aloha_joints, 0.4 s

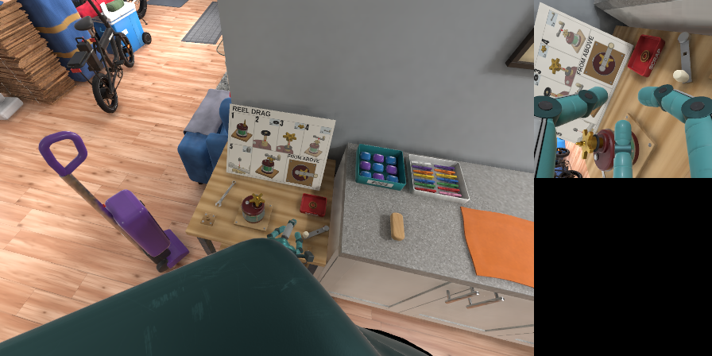R joints -91 -18 93 -118 -58 -62, 260 330 165, 69 59 -42, -33 -26 -91, 36, tips 0 -27 153, 23 13 153, -23 13 153. Torso joints 798. Base. Head 66 54. Camera 60 66 884, 24 54 -81, 91 -41 0
[-1.584, -0.306, 1.630, -2.060, -1.015, -1.074, 0.24, 0.000, -0.027, 0.153, 0.023, 0.013, 0.153, -0.023, 0.013, 0.153, 0.798, 0.000, 0.000, 0.000, 1.150, 0.942]

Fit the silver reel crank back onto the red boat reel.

[-1.456, -0.244, 1.731, -1.591, -0.852, -1.378, 0.25, 0.000, -0.027, 0.153, 0.024, 0.014, 0.153, -0.023, 0.013, 0.153, 0.798, 0.000, 0.000, 0.000, 1.149, 0.942]
